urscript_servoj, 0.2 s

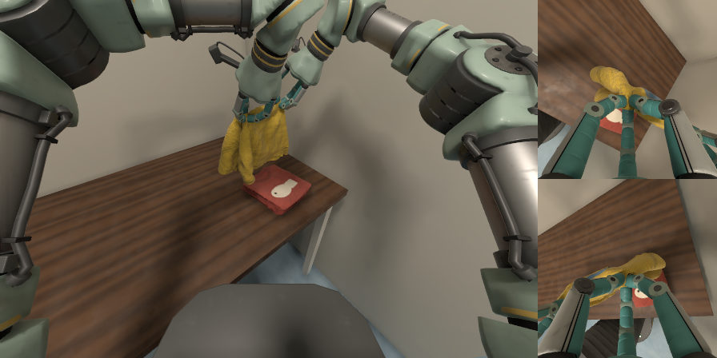R joints 115 15 -94 48 -86 93 -73, 665 -38 1121, 26 49 -83, -8 -85 -52, 1, tips 0 -12 145, 3 1 146, -9 3 144. L joints 129 6 -103 79 -127 126 43, 555 58 1122, 43 36 -83, 81 26 53, 2, tips 0 11 145, 6 -3 147, -9 -4 145. Torso joints 247. Base. Head 0 40. Camera 112 0 1292, 76 0 -65, 0 -100 0
servoj([2.0135, 0.2538, -1.6350, 0.8307, -1.5076, 1.6270, -1.2778]) # right
rq_move(254) # right
set_thumb([0.000, -0.012, 0.145]) # right
set_index([0.003, 0.001, 0.146]) # right
set_middle([-0.009, 0.003, 0.144]) # right
servoj([2.2583, 0.1014, -1.7972, 1.3866, -2.2202, 2.1961, 0.7515]) # left
rq_move(251) # left
set_thumb([0.000, 0.011, 0.145]) # left
set_index([0.006, -0.003, 0.147]) # left
set_middle([-0.009, -0.004, 0.145]) # left
set_torso([0.247])
set_base([0.000, 0.000, 0.0000])
set_head([0.0004, 0.6994])

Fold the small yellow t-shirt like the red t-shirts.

servoj([2.0720, 0.2546, -1.6340, 0.8524, -1.4874, 1.7142, -1.3226]) # right
rq_move(187) # right
set_thumb([0.000, 0.016, 0.125]) # right
set_index([-0.032, -0.019, 0.109]) # right
set_middle([0.024, -0.014, 0.114]) # right
servoj([2.3372, 0.1051, -1.7832, 1.4173, -2.1775, 2.2736, 0.7724]) # left
rq_move(186) # left
set_thumb([0.000, -0.017, 0.125]) # left
set_index([-0.032, 0.018, 0.108]) # left
set_middle([0.024, 0.015, 0.113]) # left
set_base([0.000, 0.000, -0.0005])
